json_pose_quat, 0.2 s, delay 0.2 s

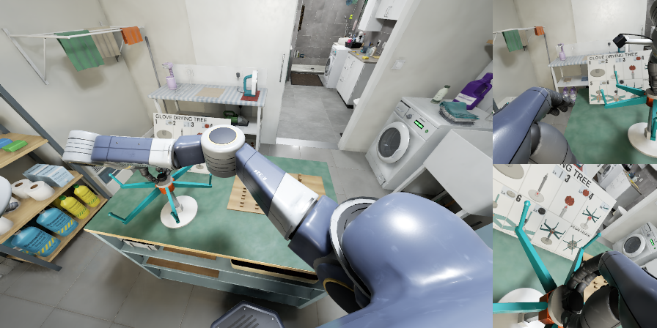R 598 26 1097, -1 -4 -100, 54 -84 3, 29, tips 13 24 124, 23 66 125, 6 69 125, -10 43 56, -22 42 51. L 516 352 1168, 15 -58 -80, -92 21 -32, 96, tips 15 12 123, 21 -106 124, 4 -106 125, -13 -107 122, -28 -104 102. Base. Camera 107 -39 1527, 63 -36 -69, -50 -87 0
{"right": {"position": [0.598, 0.026, 1.097], "rotation": [0.017, 0.959, 0.283, -0.013], "gripper": 0.029, "thumb": [0.013, 0.024, 0.124], "index": [0.023, 0.066, 0.125], "middle": [0.006, 0.069, 0.125], "ring": [-0.010, 0.043, 0.056], "little": [-0.022, 0.042, 0.051]}, "left": {"position": [0.516, 0.352, 1.168], "rotation": [0.117, 0.554, -0.770, 0.294], "gripper": 0.096, "thumb": [0.015, 0.012, 0.123], "index": [0.021, -0.106, 0.124], "middle": [0.004, -0.106, 0.125], "ring": [-0.013, -0.107, 0.122], "little": [-0.028, -0.104, 0.102]}, "base": [0.000, 0.000, 0.000]}

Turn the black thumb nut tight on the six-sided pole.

{"right": {"position": [0.595, 0.026, 1.097], "rotation": [0.019, 0.793, 0.608, -0.009], "gripper": 0.038, "thumb": [0.015, 0.020, 0.124], "index": [0.023, 0.072, 0.125], "middle": [0.006, 0.073, 0.125], "ring": [-0.010, 0.041, 0.061], "little": [-0.022, 0.040, 0.055]}, "left": {"position": [0.515, 0.351, 1.168], "rotation": [0.116, 0.554, -0.770, 0.294]}}
